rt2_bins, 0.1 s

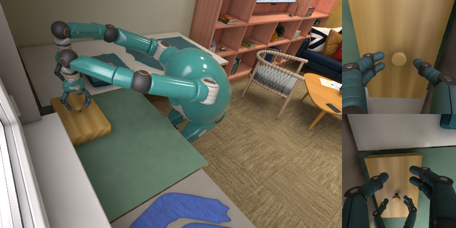R 659 -152 152, 0 0 -100, -99 -12 0, 40, tips 0 -29 145, 12 28 147, -12 28 146. L 660 -11 90, 0 1 -100, 99 12 0, 55, tips 0 36 145, 12 -36 146, -12 -35 146. Base. Camera 725 820 724, -46 -62 -64, -86 49 14

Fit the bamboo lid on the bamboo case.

0 124 127 130 128 128 128 174 128 128 128 128 128 128 128 128 128 122 130 141 128 128 128 143 128 128 128 128 128 128 128 128 128 128 128 128
